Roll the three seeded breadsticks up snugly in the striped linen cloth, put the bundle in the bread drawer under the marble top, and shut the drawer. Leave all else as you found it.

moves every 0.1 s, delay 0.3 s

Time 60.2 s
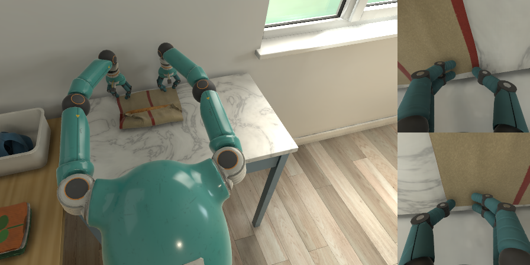C548 R458717522496599516403500476030t500476645i512522646m488523647e503665452 L401716507501599516400500501030t500524645i512477646m488477647e389660424

R498504500t500505500i500497501m500495500 L502504501t500495500i500503501m500505500
R498504500t500505500i500497501m500494500 L502504501t500495500i500503501m500505500
R497504500t500505500i500497501m500494500 L503504500t500495500i500503501m500505500
R497504500t500505500i500497501m500495500 L503504500t500495500i500503501m500505500
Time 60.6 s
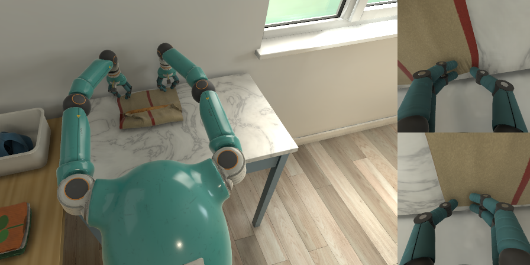C548 R456717522496599516403500476019t500481645i512517646m488517647e502665451 L402716507500599516400500501020t500519645i512481646m488482647e390660425

R497504500t500505500i500497501m500494500 L503504501t500495500i500503501m500505500
R497503500t500505500i500498501m500494500 L503504501t500495500i500503501m500505500
R497504500t500505500i500498501m500494500 L503504501t500495500i500503501m500505500
R497504500t500505500i500498501m500494499 L504504501t500495500i500503501m500506500
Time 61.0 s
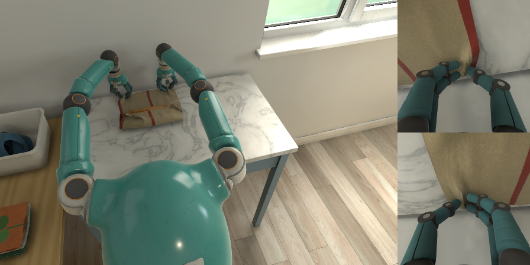C548 R455717522496599516403500476007t500487645i512512645m488511647e500665451 L403716507500599516400500501009t500513646i512486646m488488647e390660425

R497504500t500505500i500498501m500494499 L504504500t500495500i500503501m500506500
R497504500t500505500i500498502m500494500 Lt500495500i500503501m500506500
Rt500501499i500498501 L502505501t500494500i500503501m500506500
Rt500501499i500497501m500494499 Lt500498499i500504500m500506499
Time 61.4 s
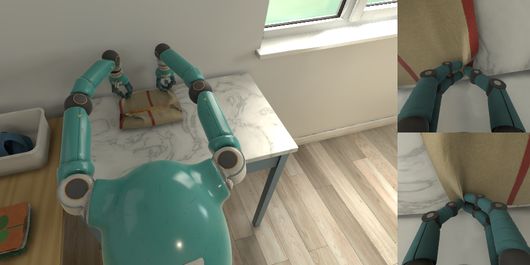C548 R454717521496599516403500476000t500492646i512508645m488506647e499665451 L405716507500599516400500501000t500509646i512491646m488493647e391660425

Ri500496500 L501505501i500505500
R500504501i500496501 Li500506500
Ri500496500
Ri500495500 Lt500493497i500503499m500507497
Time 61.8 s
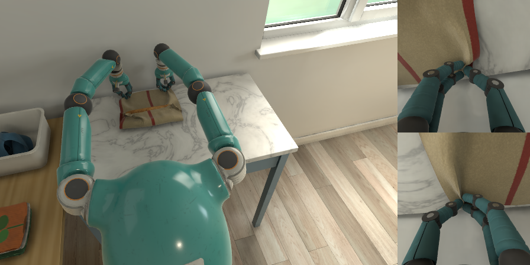C548 R453717521496599516403500476000t500490647i512505646m488504648e498665450 L405716507500599516400500501000t500510647i512493647m488495648e391660425

Rt500509496i500496498m500492496 Lt500486494i500507496m500511495
Rt500515493i500492496m500488494 Lt500481491i500511494m500515493
Rt500520491i500488494m500484492 Lt500480490i500512494m500516492
Rt500519491
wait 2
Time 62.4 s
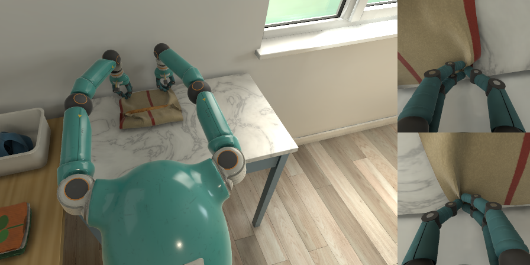C548 R453717521496599516403500476000t500490646i512503646m488503648e498665450 L405716507500599516400500501000t500509646i512494646m488497648e391660425

R501498498 L501499497
R502492495 L502494495
R502488493i500490495 L502491494
R501488493t500513494i500494497m500488494 L502490494t500489495i500508497m500507497
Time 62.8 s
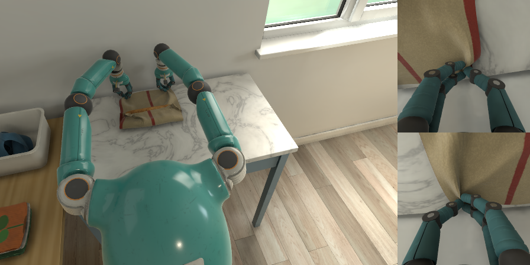C548 R453717521496599516403500476000t500491646i512503646m488503648e499665451 L405716507500599516400500501000t500509646i512494646m488497648e390659425

R500493496t500509496i500497499m500491496 L502494496t500493497i500505498m500504498
R500498499
hold
hold
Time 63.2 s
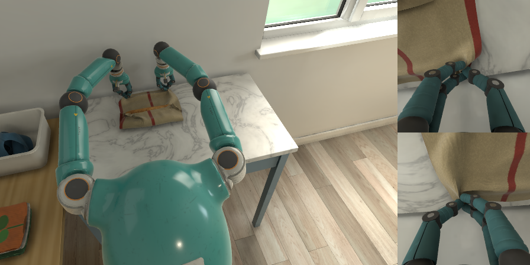C548 R454712518496599516403500476000t500491646i512502646m488503648e504662451 L406713505500599516400500501000t500506645i512495646m488501646e388656423

hold
R501491493 L502489494501501500500
R503481486501500500500 L503479488501502500500
R505474479502500501500 L505472483501503500500
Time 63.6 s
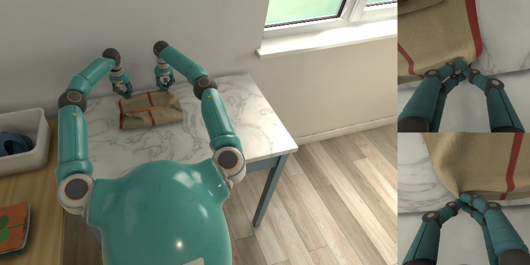C548 R454712518496599516403500476000t500491646i512502646m488503648e504662451 L406713505500599515400500501000t500506645i512495646m488501646e388655423

R506474476502500501500 L506473479501503500500
R507476472502500501500e532477496 L507474474501503500500
R507479467503499501500 L508477470501503500500
R509481464503499501500 L509481466502503500500
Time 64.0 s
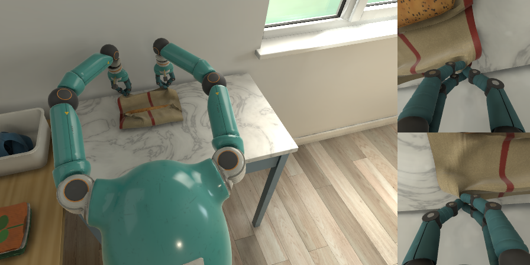C548 R456702511495598519403500476000t500491646i512502646m488503648e516654451 L409702498501598517400500505000t500506645i512495646m488501646e381647418

R509485463502500501500t500511495i500495498m500489495 L509485464502504500500
R509491462502500500500t500512494i500494497m500488494 L509491464501504500500
R509496462503500500500t500514493i500493496m500487493 L509496464501504500500
R510502463503500501500t500512494i500494497m500488494e525492492 L509501464501504500500e483490479
